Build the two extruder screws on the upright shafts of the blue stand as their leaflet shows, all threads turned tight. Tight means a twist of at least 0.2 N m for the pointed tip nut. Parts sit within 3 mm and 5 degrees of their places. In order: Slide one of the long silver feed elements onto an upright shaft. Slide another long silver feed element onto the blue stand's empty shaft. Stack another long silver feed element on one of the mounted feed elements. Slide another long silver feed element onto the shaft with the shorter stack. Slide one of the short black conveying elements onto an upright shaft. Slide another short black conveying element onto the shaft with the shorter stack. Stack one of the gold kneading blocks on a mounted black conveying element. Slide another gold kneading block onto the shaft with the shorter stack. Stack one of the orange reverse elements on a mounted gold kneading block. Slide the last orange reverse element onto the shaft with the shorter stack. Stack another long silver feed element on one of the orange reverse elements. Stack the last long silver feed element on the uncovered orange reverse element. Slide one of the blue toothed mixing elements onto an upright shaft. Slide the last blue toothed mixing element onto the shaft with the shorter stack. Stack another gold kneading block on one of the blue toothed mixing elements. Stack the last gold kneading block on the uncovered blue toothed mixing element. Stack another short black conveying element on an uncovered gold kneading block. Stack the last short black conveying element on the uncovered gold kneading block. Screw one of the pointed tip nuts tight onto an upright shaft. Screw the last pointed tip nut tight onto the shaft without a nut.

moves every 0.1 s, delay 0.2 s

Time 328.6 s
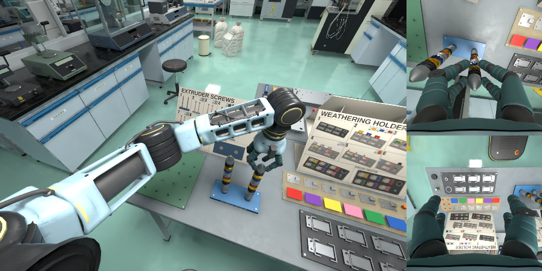C546 R626566272500600500405500532112t519434631i519566631m481566631r481434631e617529198 L547615332500600500599500485010t519514630i519487630m481482631r481519631e473577316 E519546

L499499499500504500500t500491496i500513492m500530484r500470484
L500499499500515500500t500498499i500504498m500521490r500479490
L503499498500530500500t500505502i500495502m500511495r500488495
L505499496500547499500t500511504i500486505m500502499r500498499
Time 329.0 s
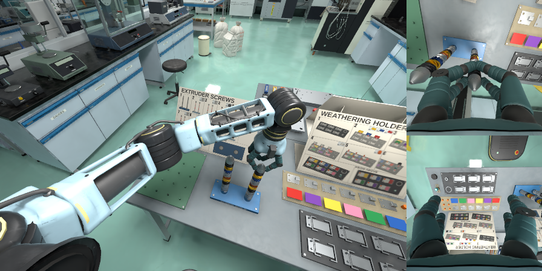C546 R626566272500600500405500532112t519434631i519566631m481566631r481434631e617529198 L547615331500600500598500480000t519508627i519497625m481483631r481518631e474577316 E519546

L506499493500560499500t500509503r500497499e505490501
L505499490500567499500t500497499i500503499m500516494r500483494e504489502
L504499490500569500500t500484493i500521489m500529486r500470486
L503499489500569500500t500481490i500527484m500533481r500466481
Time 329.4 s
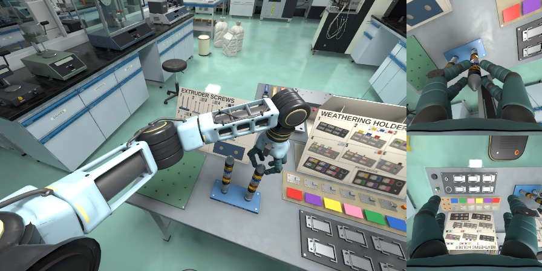C546 R626566271500600500405500532112t519434631i519566631m481566631r481434631e617529197 L549615330500600500569500428015t519517630i519486629m481482631r481520631e475575316 E519546

L501499489500570500500t500488493i500519488
L498499488500570499500t500496498i500508495m500526487r500474487
L495499489499570500500t500502501i500499500m500517493r500483493e495493504
L495499489499571499500t500508503i500489504m500507498r500493498
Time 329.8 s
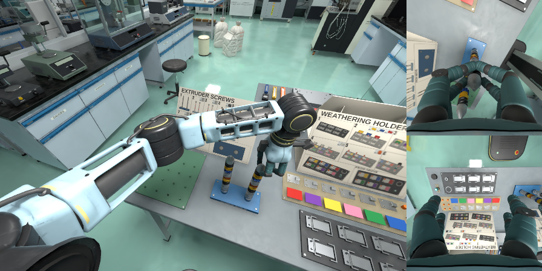C546 R626566272500600500405500532112t519434631i519566631m481566631r481434631e617529197 L551615326500600501488501401000t519508626i519497624m481483631r481518631e476572316 E519546

L495499489499571500500t500510504i500486505m500502499r500499500
L494499489500571500500t500504502i500494503m500508497r500493498
L490499493500570500500t500491496i500512494m500523490r500479491
L487499497500570500500t500481491i500527485m500535481r500467482
